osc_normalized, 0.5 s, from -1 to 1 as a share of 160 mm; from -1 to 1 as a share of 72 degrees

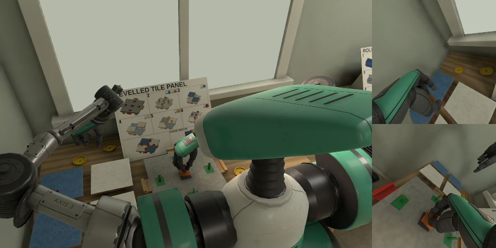R 422 37 84, 1 4 -100, -7 100 4, 0, tips 15 39 125, 24 53 126, 6 55 126, -10 41 59, -21 41 54. L 507 341 218, 1 1 -100, -47 -88 -1, 15, tips 15 -26 124, 15 -68 125, 6 -44 74, -10 -40 66, -21 -39 59. Base. Camera -228 250 798, 76 -25 -60, -32 -95 0

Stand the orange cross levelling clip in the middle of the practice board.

[0.010, -0.001, -0.102, 0.061, -0.012, 0.122, 1.00, 0.000, 0.000, 0.000, 0.000, 0.000, 0.000, 0.000, 0.000, 0.000, 0.000, 0.000, 0.000, 0.000, 0.000, 0.000, 0.000, 0.000, 0.000, 0.000, 0.000, 0.000, 0.69, 0.000, 0.000, 0.000, 0.000, 0.000, 0.000, 0.000, 0.000, 0.000, 0.000, 0.000, 0.000, 0.000, 0.000, 0.000, 0.000, 0.000, 0.000]
